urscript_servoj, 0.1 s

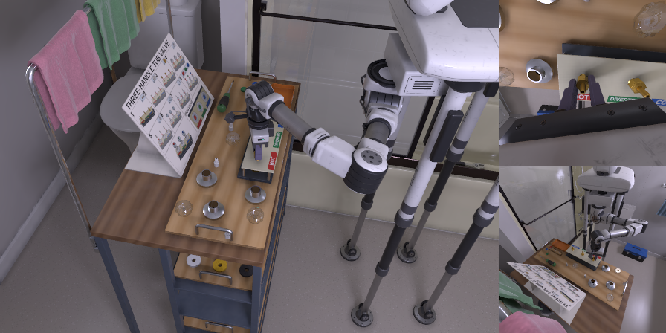R joints -75 97 80 125 79 94 -57, 615 78 94, 0 0 -100, 11 -99 0, 21. Torso joints 596. Camera 662 1103 1096, -2 -69 -72, -100 1 2
servoj([-1.3133, 1.6914, 1.3999, 2.1897, 1.3709, 1.6427, -1.0022])
rq_move(205)
set_torso([0.596])

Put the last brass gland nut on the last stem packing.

servoj([-1.3119, 1.6458, 1.3788, 2.1900, 1.3916, 1.6807, -0.5155])
rq_move(219)
